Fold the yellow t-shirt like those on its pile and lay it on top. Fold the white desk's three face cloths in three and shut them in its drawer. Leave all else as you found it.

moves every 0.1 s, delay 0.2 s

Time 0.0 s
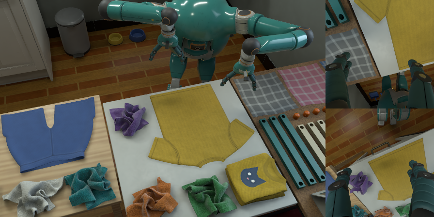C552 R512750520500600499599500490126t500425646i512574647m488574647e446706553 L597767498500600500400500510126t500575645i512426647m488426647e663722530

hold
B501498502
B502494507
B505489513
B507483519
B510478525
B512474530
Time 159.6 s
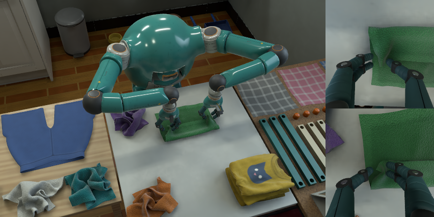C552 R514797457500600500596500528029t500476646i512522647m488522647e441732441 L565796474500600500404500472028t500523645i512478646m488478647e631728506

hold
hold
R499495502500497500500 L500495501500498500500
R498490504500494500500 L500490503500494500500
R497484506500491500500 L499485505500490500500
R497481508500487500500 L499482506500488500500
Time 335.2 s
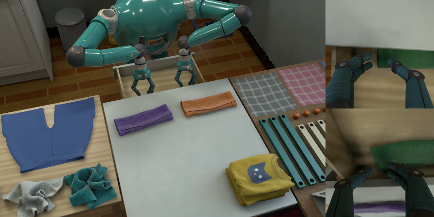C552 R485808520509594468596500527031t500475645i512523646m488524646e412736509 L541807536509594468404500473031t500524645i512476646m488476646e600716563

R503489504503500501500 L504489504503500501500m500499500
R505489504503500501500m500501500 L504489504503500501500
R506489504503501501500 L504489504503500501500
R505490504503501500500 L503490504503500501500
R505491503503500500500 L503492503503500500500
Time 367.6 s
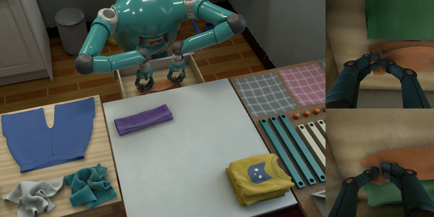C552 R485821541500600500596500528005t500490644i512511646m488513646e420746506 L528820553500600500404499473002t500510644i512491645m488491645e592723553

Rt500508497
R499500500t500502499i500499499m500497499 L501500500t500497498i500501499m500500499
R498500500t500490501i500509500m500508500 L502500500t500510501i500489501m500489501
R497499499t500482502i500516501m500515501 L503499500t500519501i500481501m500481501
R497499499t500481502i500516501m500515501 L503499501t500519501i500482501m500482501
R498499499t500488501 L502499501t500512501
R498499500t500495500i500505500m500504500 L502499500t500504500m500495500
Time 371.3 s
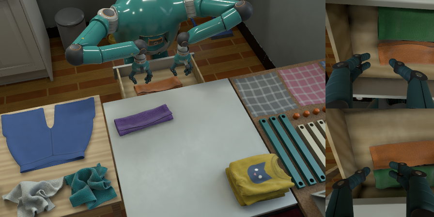C552 R480805537500600500596500527042t500470646i512529647m488529647e411735510 L534804552500600500404500473042t500530645i512471646m488471646e599713564

hold
hold
R500495498t500505500i500496500m500495500 L499494497t500497500i500504500m500504500
R499488494t500503499i500498499m500497499 L497487494t500496500i500505500m500505500
R498481490500499500500t500508498i500494499m500494499e492485506 L495481490500499500500t500496500e496488504
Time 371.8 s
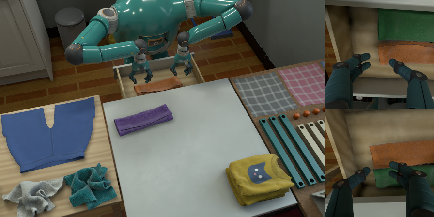C552 R480803537500600500596500527040t500471646i512528647m488528647e411734510 L534802551500600501404500473040t500529645i512471646m488472646e599712564

R496476486t500502500i500499500m500499500 L493476486t500497500
R495474482500499500500t500505499i500496499m500496499 L491474482500499500500t500499500
R494476478500498500500t500499501i500499501m500500501 L490476478t500496499i500503499m500503499
R493481474 L489482474499499500500t500500501i500501500m500501500
R492487472500499500500 L487487472m500500501
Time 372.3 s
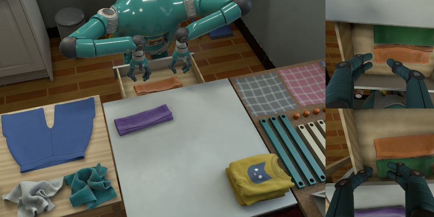C552 R478791528500600500596500529029t500477645i512523646m488523646e405727514 L530790543500600501404500471031t500524645i512476646m488476646e596706565

R490490469500499500500 L485490469500499500500t500502501m500499501
R488492466500498500500 L484492466500498500500e479499486
R487493464 L484494464e477500485
R488495463500499500500 L484495464500499500500
R489497463 L485497464500498500500
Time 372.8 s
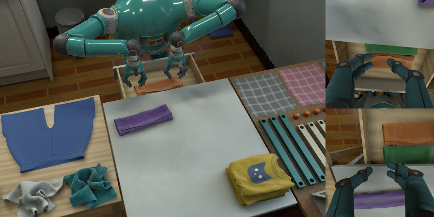C552 R473786512500600500595500531031t500475646i512524647m488524647e399727517 L523785527500600500405500469032t500525646i512476646m488476647e588706559

R490499463499499500500 L486500465
R491499464 L487500466
R492500465499499500500e503501498 L488501466499499500500
R492501464500498500500e507500496 L489502466
R492502463 L489502466499499500500
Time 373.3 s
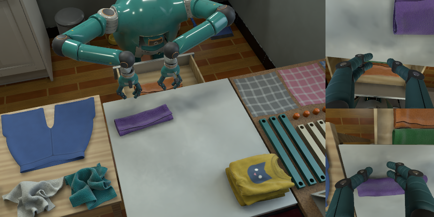C552 R468784492500600500595500533031t500475646i512524647m488524647e397728517 L516783507500600501406501467032t500525646i512476646m488476647e576710550

R493503463499499500500 L490503466
R493504464 L490504467499499500500
R494504467499499500500 L491504470
R495504471 L493505474499499501500
R497504479 L495504480
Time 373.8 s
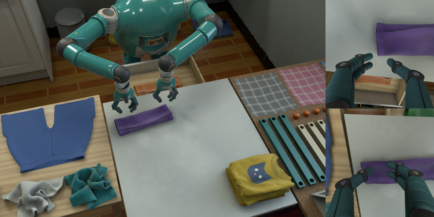C552 R464786470500600500594500535031t500475646i512524647m488524647e403731513 L511785487500600500406501465032t500525646i512476646m488476647e560719542

R498503486 L497503486
R499501492
hold
L500500500
hold
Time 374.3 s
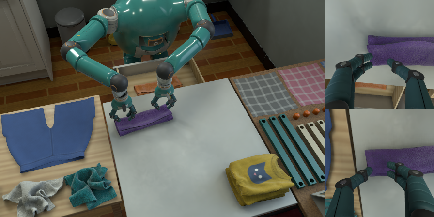C552 R463787463500600500594500535031t500475646i512524647m488524647e407732512 L510787481500600500406500465032t500525646i512476646m488476647e554723540

R500501500
R500503500 L500502500
R500504500 L501504500
R501505500 L501506500
R501506500 L500506500
R501506500 L499506500
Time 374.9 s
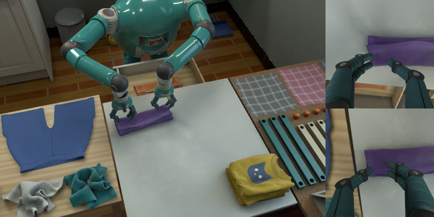C552 R463788463500600499594500535031t500475646i512524647m488524647e406733512 L510788481500600500407500465032t500525646i512476646m488476647e555723540

R500505500 L499506500
R500505500e499499501 L500505500
R501505500e501498500 L500505500
R501505500 L500505500e498499500
R500506500 L500506500
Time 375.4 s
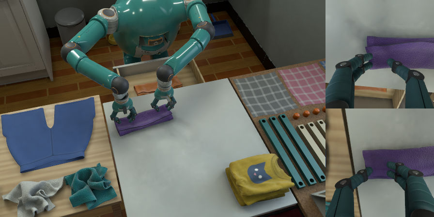C552 R464792463500600500594500535031t500475646i512524647m488524647e407734511 L510791481500600500407500464032t500525646i512476646m488476647e555725540

R500505500 L500504500
R501506500 L500507501
R501505500 L500506500
R500505500 L500505500
R500506500 L500505500
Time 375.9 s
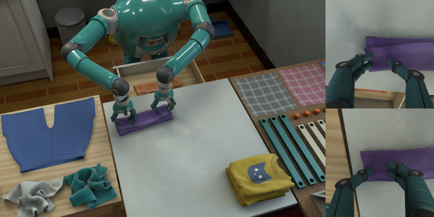C552 R464795463500600499594500535031t500475646i512524647m488524647e407734511 L510794481500600500407500465032t500525646i512476646m488476647e554726540

R500506500 L500505500
R500505500 L500505500
R500504500m500500499 L500504500
R500504500 L500505500
R500500500i500501500 L500500500i500499500
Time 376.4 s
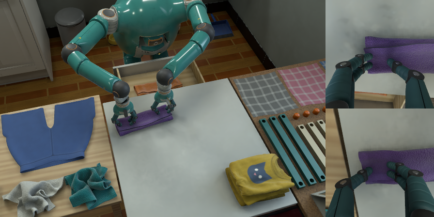C552 R464797463500600499594500535031t500475646i512523647m488524647e407735511 L510796481500600500407500464032t500525646i512476646m488476647e555727539

Rm500501500 Lm500499500
Li500499501
hold
Lt500500499
hold
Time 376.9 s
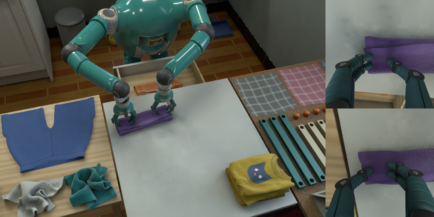C552 R464797463500600499594500535031t500475646i512523647m488524646e407736511 L510796481500600500407500465032t500525645i512476647m488476647e555727539

Ri500502500
R500502500 L500502500
R500503500m500501501 L500503500i500499500
R500504500 L500504500
hold
R500504500 L500503500t500499501m500499500
Rt500501500i500501500m500499500 L500504499t500500501i500499500m500500499
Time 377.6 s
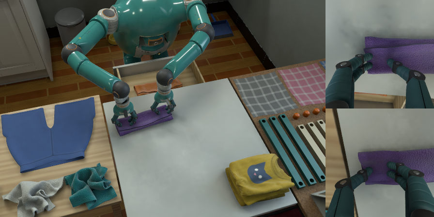C552 R464798463500600499594500535031t500475645i512524646m488524647e407736511 L510797481500600499407500465032t500525645i512476647m488476646e555727539

R501504500t500506498i500496499m500495499 Lt500496499i500504499m500504499
Rt500511497i500492499m500492498 L499504499t500491497i500509498m500508498
R502505500t500513496i500491498m500490497 L498504499t500488496i500511498m500510498
Rt500510497i500492498m500491498 L498504499t500490497m500509498
R500504500t500507498i500492498m500492498 L498504499t500492498i500507499m500507499
R501504500t500505499m500493499 L498504499t500494499i500506499m500506500
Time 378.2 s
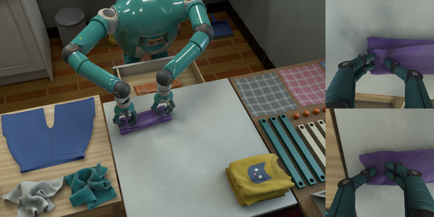C552 R465798463500600499593500536016t500485643i512518645m488518645e407736511 L509797480500600499407500464016t500517643i512484645m488483644e554727539

R501504500t500505499i500494499m500493499 L498504499t500494499m500506500
R501505500t500506499i500494499 L498504499t500494499i500505499
R501505500i500494499m500494498 L498505499501500500500i500505499m500506499
R501505500t500507498i500494499m500494498 L498505499t500494498i500506499
R501505500i500494499m500494499 L497505499t500494498m500506498
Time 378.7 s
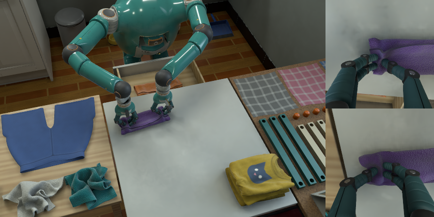C552 R466798463500600499594500535009t500487643i512514645m488514645e408736511 L508797480500600500407500464006t500512643i512489644m488488645e552728539

R501506500m500494499 L497505499500500500500t500494498
R502505500t500507498m500494499 Lt500494498i500506498m500506498
R502505501501499500500i500494498 L497505499t500494498
Rt500508497m500494498
R502506500 L497504499
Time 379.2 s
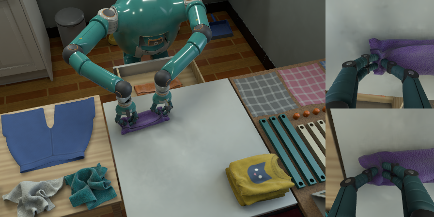C552 R467798464500600499594500535007t500488643i512512645m488512645e408736511 L508797480500600500407500464004t500511643i512489645m488489644e552728539

hold
R501505500 L498505500t500494498
Ri500495499 L499505500
hold
Lm500507499
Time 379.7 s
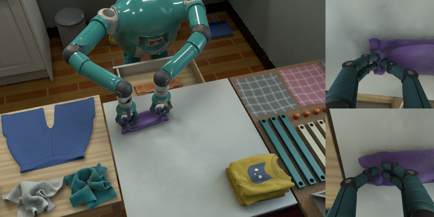C552 R467798464500600500593500536007t500488643i512512645m488511644e408736510 L507797480500600500407500464004t500510643i512489645m488489645e551729539

hold
Li500507498m500507498
hold
Lt500493497
hold
R500504500 L499504500
R500501500 L499501500
R500497500 L499497500
R500491500 L500491500
R500485501t500508497 L500485500
R500482502t500508497i500494498 L501482501m500506498
R501482504500501500500m500494498 L502481503501501500500i500506498
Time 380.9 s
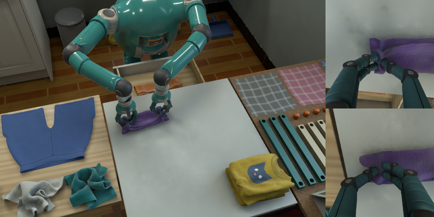C552 R467794464500600500593500536005t500489643i512512645m488511644e408735511 L507794480500600500407500464003t500511643i512491645m488490645e551727539

R504482506 L505482505
R507483509500501500500t500508497 L508483507500501500500m500506498
R510485512500502500500 L512484510500501500500t500492497i500506498
R512487514500502500500m500493498 L514487512500502500500
R512491515i500494498 L514491512m500506498
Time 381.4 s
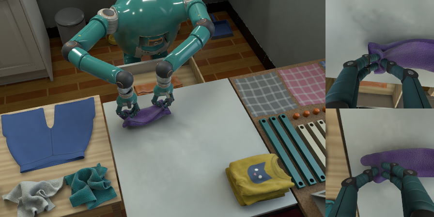C552 R470785468500600500594500534005t500489644i512511645m488511645e408731511 L510784483500600500406500466003t500511643i512491645m488491645e556720541

R513495514501501500500 L514494511500501500500i500507498
R513497512501502500500t500509497i500493498e506494499 L514497510501501500500m500507498
R513499512 L515499510501501500500
R514500513500501500500t500509496m500493498 L515500510500501500500t500491496
R515499512500501500500t500510496m500492498 L515500510500501500500m500507497
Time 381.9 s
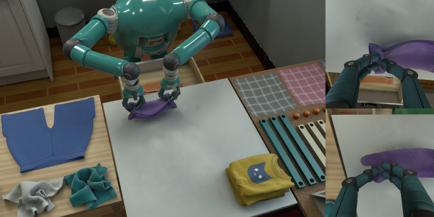C552 R476782475500600500595500531005t500489644i512511645m488511645e410729511 L517781489500600501405500468002t500511644i512492645m488491645e565716544

R515499512500501500500i500492497 L516500510501502500500
R516500512500501500500 L517499510e517494508
R517500512500501500500 L518499511500501500500
R517500512500501500500m500491496 L518500511500501500500
R518500512500501500500 L518501510500501500500
